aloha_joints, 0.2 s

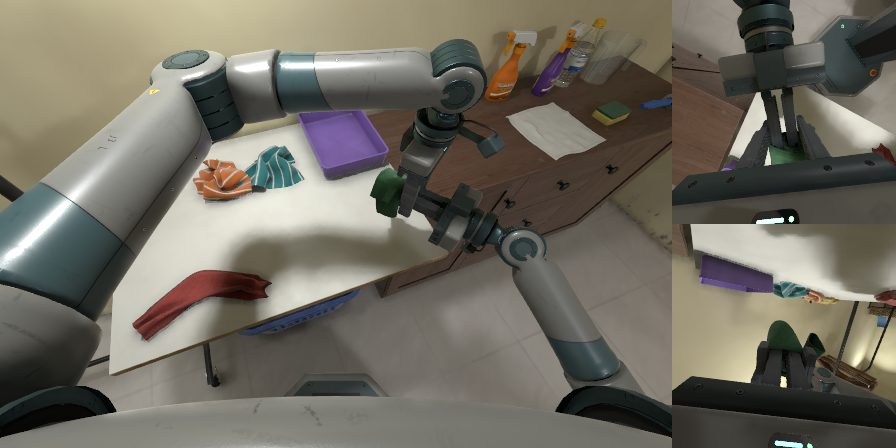R joints -1 33 -12 126 88 -34 132, 529 -112 985, 56 83 0, -83 56 0, 8. L joints 84 -3 -85 93 84 -95 -29, 499 -155 971, 0 0 -100, -83 56 0, 47. Torso joints 731. Base. Head 0 56. Camera 126 -2 1444, 56 0 -83, 0 -100 0
[1.464, -0.054, -1.489, 1.620, 1.463, -1.664, -0.499, 0.36, -0.024, 0.573, -0.201, 2.197, 1.530, -0.600, 2.312, 0.06, 0.731, 0.000, 0.000, 0.000, 0.000, 0.977]

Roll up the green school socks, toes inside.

[1.485, -0.049, -1.501, 1.623, 1.484, -1.650, -0.498, 0.36, -0.026, 0.582, -0.193, 2.208, 1.531, -0.602, 2.324, 0.07, 0.727, 0.000, 0.000, 0.000, 0.001, 0.977]
